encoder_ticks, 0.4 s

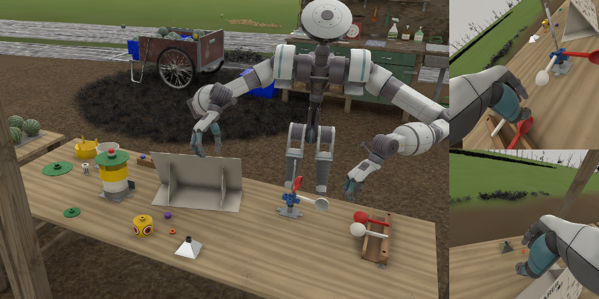R joints 58 57 -23 111 40 -89 79, 746 -421 341, 26 27 -93, 70 -71 -1, 50, tips 21 23 153, 30 93 154, 6 93 154. L joints 67 61 -61 117 63 -52 11, 632 191 149, 1 -4 -100, -74 67 -3, 24, tips 21 -36 154, 30 -80 155, 5 -81 154. Torso joints 508. Base. Camera 2161 -45 1085, -87 -19 -45, -22 98 1
2709,2696,1791,3312,2499,1030,2950,50,21,23,153,30,93,154,6,93,154,2809,2738,1355,3375,2768,1452,2171,24,21,-36,154,30,-80,155,5,-81,154,508,0,0,2048

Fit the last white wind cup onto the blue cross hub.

2707,2695,1790,3311,2498,1032,2949,50,21,23,153,30,93,154,6,94,154,2819,2693,1382,3238,2652,1401,2349,24,21,-35,153,30,-80,155,5,-81,154,509,0,0,2048
